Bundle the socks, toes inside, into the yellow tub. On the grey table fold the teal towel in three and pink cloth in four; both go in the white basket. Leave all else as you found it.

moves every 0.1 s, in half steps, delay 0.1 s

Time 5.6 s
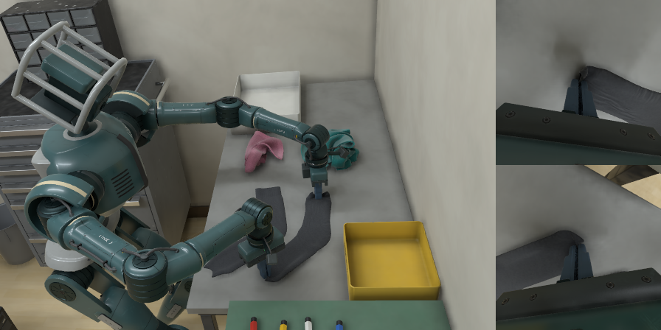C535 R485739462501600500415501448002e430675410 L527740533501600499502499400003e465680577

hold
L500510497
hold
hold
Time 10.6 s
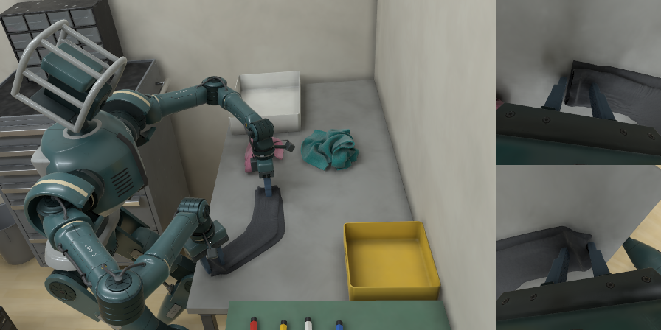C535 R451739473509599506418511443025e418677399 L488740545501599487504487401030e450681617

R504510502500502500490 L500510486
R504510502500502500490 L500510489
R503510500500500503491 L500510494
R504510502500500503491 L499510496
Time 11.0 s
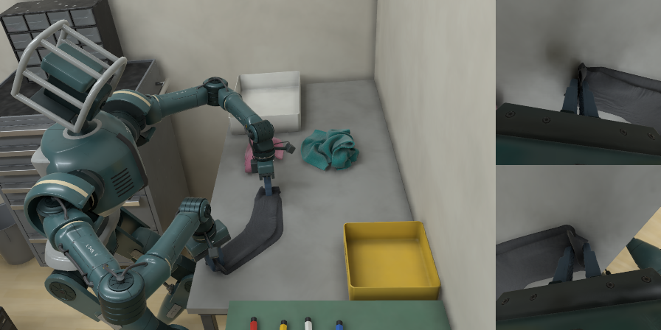C535 R452739473510599507418512444016e419677399 L489740542501599486504486401004e451681616

R504512502499500501492 L500512494
L499510496
hold
hold
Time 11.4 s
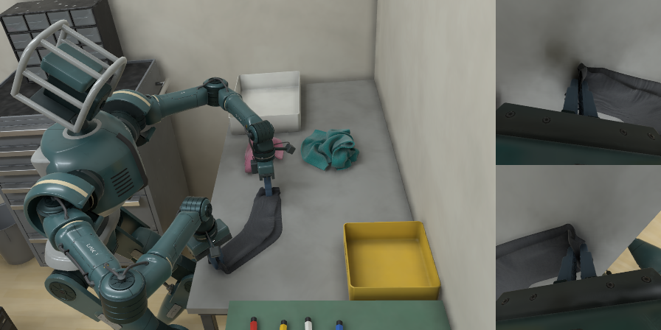C535 R453739474510599507418512444008e419677400 L489740542501599485504485401004e451681616

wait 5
R501496501498498504500e507488504 L499506499493500501500
R510478507497496506500 L499500499484500501500
R524458519496492504500 L499492501476500501500
R536446532493486504500 L499488501472500499500
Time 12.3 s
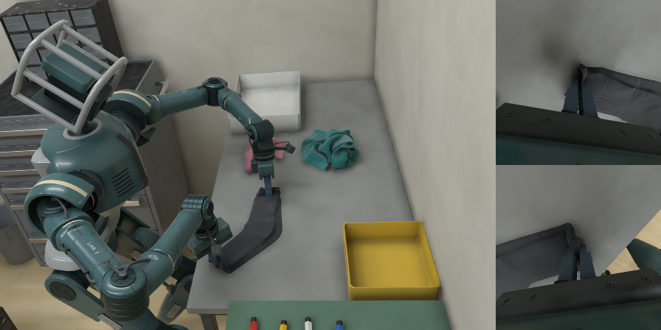C535 R454736475508600506419510442007e423674403 L489739542501598478504478402004e449682620

R550450544490478507500 L501486501469500499500
R559458554487474510500 L501488501469500499500
R563472558488472511500 L501488501470500498500
R566482561488470511500 L500488500473500498500
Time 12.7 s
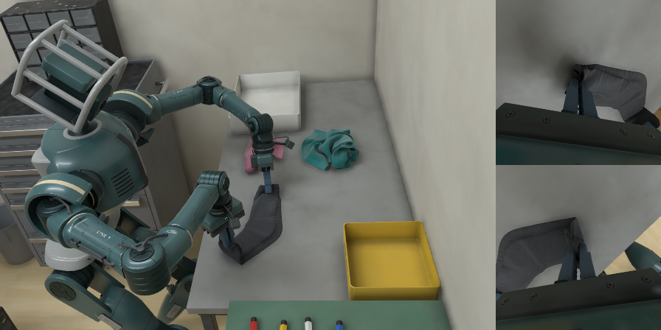C535 R464727484502600499429501430007e435669418 L489737542501591458504458409004e442684627

R569498561488470511500 L500494500482500498500
R566510561488472511500 L500498500490500501500
R559526554491474511500
R550538544493478510500
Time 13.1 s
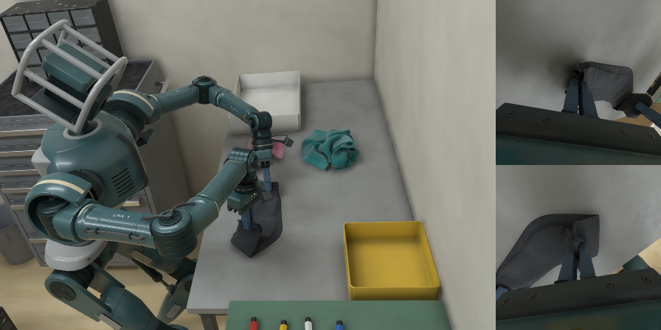C535 R478726497494599490446489417007e445669439 L489735542501585448504448415004e439685629

R532542528497486506500
R517538515499492501500
R508524503
hold
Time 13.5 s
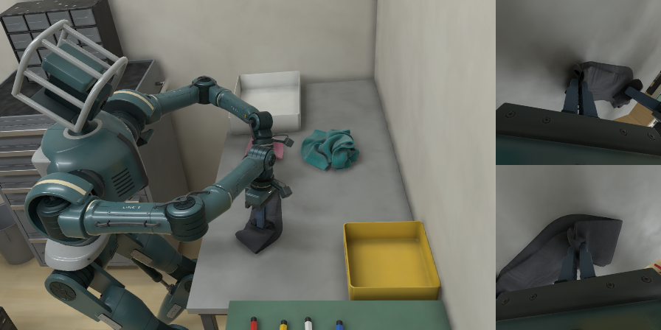C535 R484734503491599487455484412007e446673448 L489735542501585448504448415004e439685629

hold
R500500500
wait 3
R500498500500500500525 L500498500
hold
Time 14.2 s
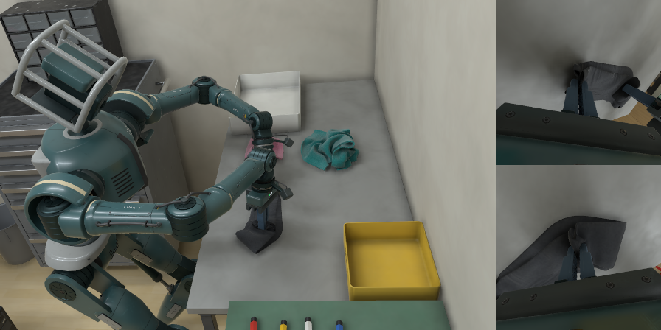C535 R484735503492599487454485412007e446673448 L489735542501585448504448415004e439685629

R500496500 L500496500
R500494500 L500496500
R500482500 L500494497
R497466494 L500490494501500499500
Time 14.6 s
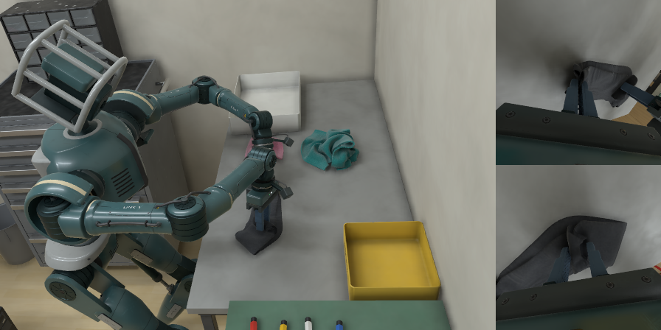C535 R484733503492599487454485412032e446672448 L489735542501585448504448415004e439684629

R488444478 L497474489504502496500
R476430454 L495458483507504496500
R462438428 L495456474511506495500
R452456408 L495464469514508495500
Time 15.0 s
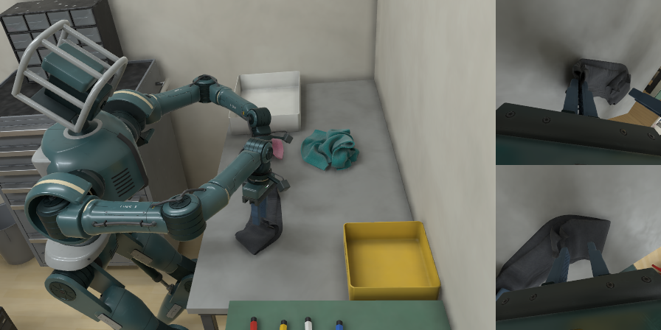C535 R481721496492599487455485412032e444666437 L488728539502587451501451413004e443682627

R445468401499502501500 L492470466514510495500e534476466
R446472402500508500500 L492472466514510495500
R454482417500530497500 L492476466516508493500
R464494432499552493500 L494486467516508493500
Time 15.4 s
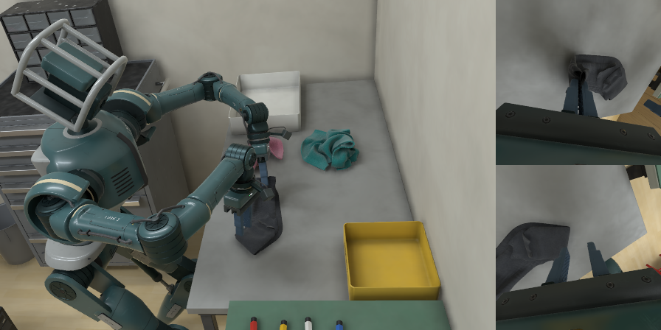C535 R470715476493599487451485414032e434663417 L487722532503592461493461408004e449677619

R468498442499564490500 L494488467514508495500
R469500444500566489500 L494488467514510495500
R469500444502566490500e445498442 L492488466514510495500
R469500444502566493500e444498446 L493490463517510495500
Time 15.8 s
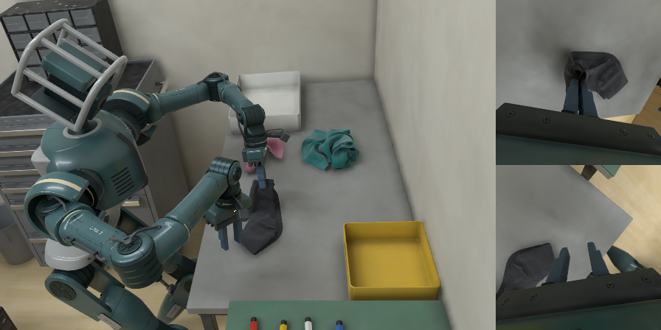C535 R463714464495599491417491445032e424663404 L485719525505596471486472405004e455675611

R469498444502568493500e441500449 L491492459520512495500
R468498442502568493500e438504452 L489494450523514495500
R468498442502566493500e435506454 L489498445526516495500
R469498444503566494500e433506458 L488502440528516495500
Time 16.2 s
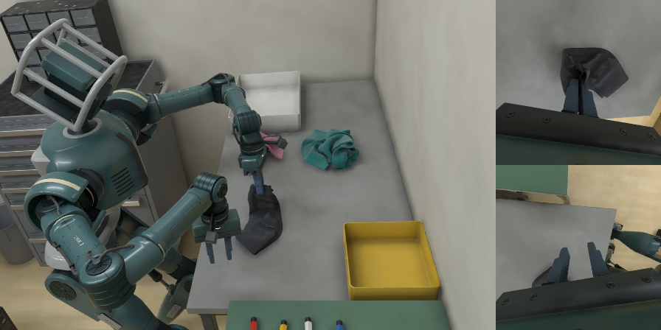C535 R457714452497600495401496490032e411663394 L483718516507599485476487404004e462670596

R469498444503566494500e429502463 L485510429533520494500
R472500447503562494500 L482522420537522495500
R477500455503550497500 L484542422537522495500
R484498468503538497500 L488556432533520497500
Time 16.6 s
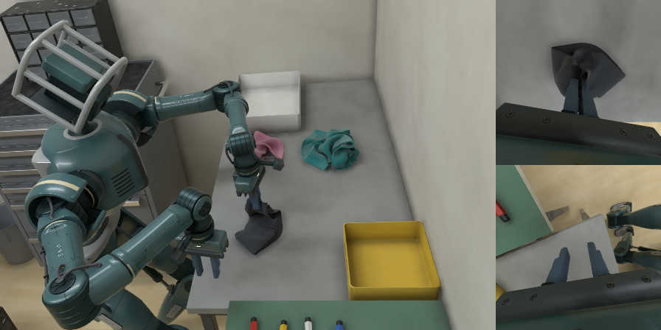C535 R451714440500600499406500535032e397664387 L480721501510599509463512408004e465668569

R491500484501520499500 L490558454521514499500
L492546474511508500500
L499526490
L500510497
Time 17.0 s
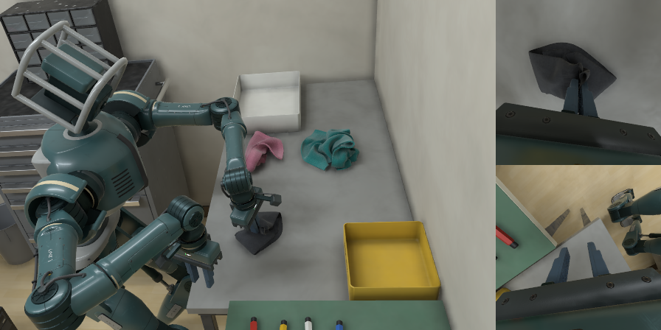C535 R449714437500600500411500546032e394665386 L478732493512597522455525414004e464672556

L500502500500500500500
hold
R500500500500500500540 L500500500500500500536
R500498500500500500540 L500498500
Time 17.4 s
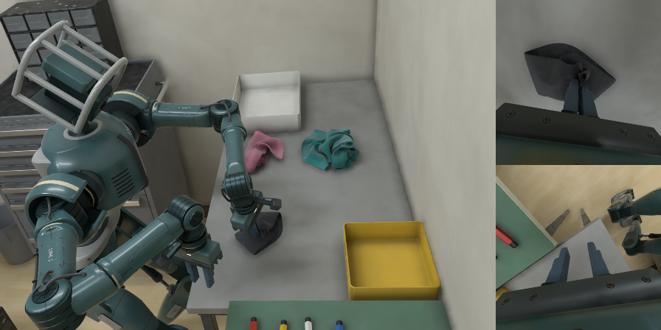C535 R449714437500600500411500546032e394665386 L478732493512597522455525414005e464672556

R500496500500500500540 L500496500
R500496500500500500540 L500496500
R500498500500500500540 L499494499
R500500500500500500540 L497480494
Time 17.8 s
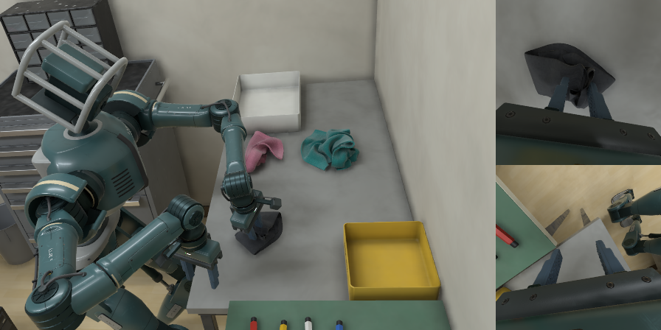C535 R449713437500600500411500546067e394665386 L478732493512597522455525414040e464672556

R500504500500500500538 L496464493
R503506506 L503444506
R508508514 L513432526
R515512527 L532432560
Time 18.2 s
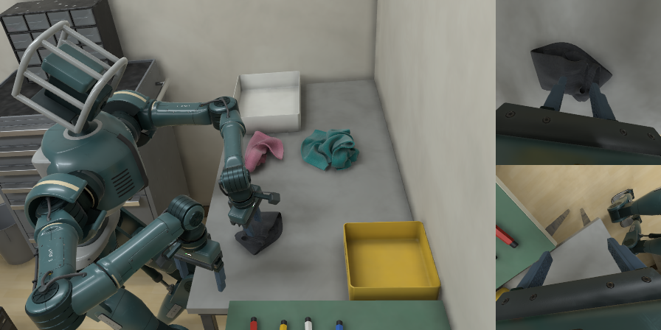C535 R450714438500600500411500546103e396665387 L479723493512597522455525414040e464666558

R521516540 L547440588e505448581
R527514552 L552450605499498499500e500446596
R532510560 L552456610497494497500e494460602
R539500573 L550466615493488496500
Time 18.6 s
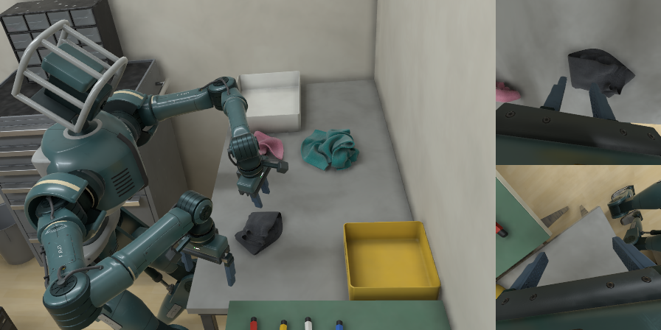C535 R454716447500600500411500546110e406664391 L488711511513597521456525413040e464657577

R547492585 L548472617490484493500
R551488592 L546474619489482491500
R550490593 L546476619489480491500
R551492595 L549478619489480491500
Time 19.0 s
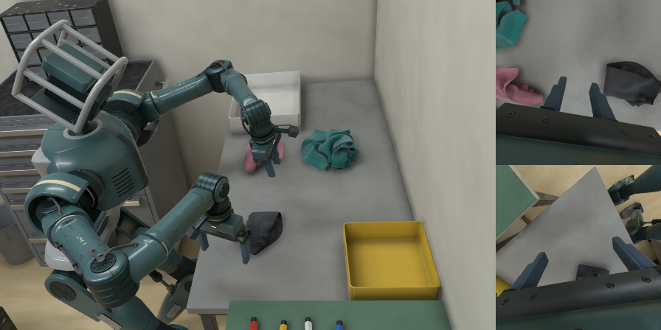C535 R464715465500600500411500546110e424662404 L498705536516598515468520407040e459656600

R552496596 L547478620487480493500
R555500599 L547476620487480493500
R555506602e561494599 L546476619487480493500
R552510596 L545476617487482493500
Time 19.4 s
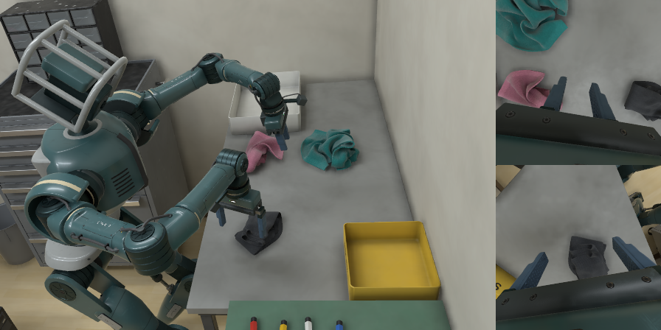C535 R475715486499600500411499546110e438661423 L508700560519598509482512402040e450658617

R546514583 L545476617487482493500
R528520550 L544480607489482494500e469502537
R512524519 L537482592490484495500e474498528
R503522500 L528486570493488496500
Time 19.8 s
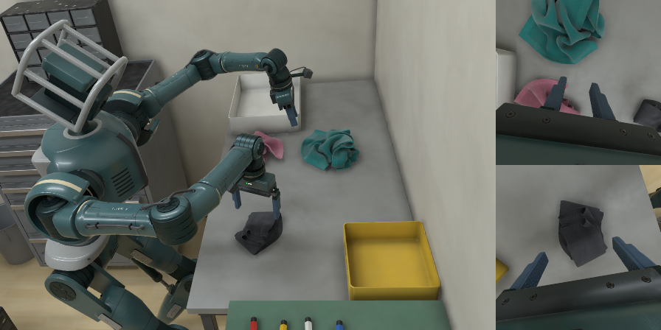C535 R482718500499600500411499546110e443663436 L517695584523597502496503400040e443659625

R500514500 L518490549496492496500
R500508500 L511496526
hold
L500500500500500500500
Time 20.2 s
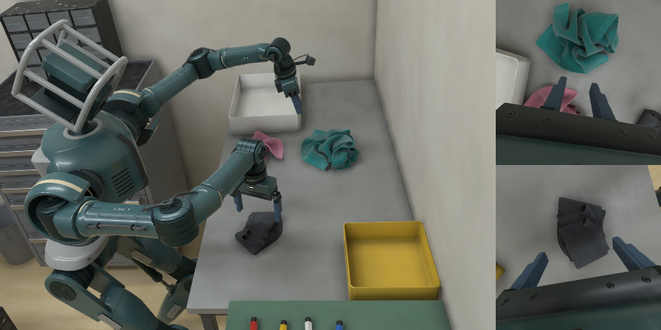C535 R482721500500600500411500546110e443664436 L521693593525597500500500400040e442659627

hold
R500502500
R500514500
R497530500
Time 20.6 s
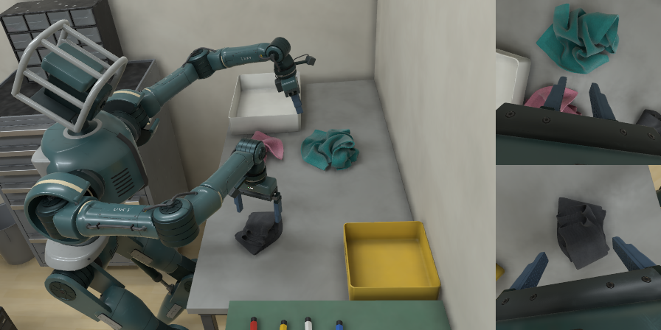C535 R482722500500600500411500546110e443665436 L521693593525597500500500400040e442659627

R494550503497500500500
R494560503
R496558504
R499550501
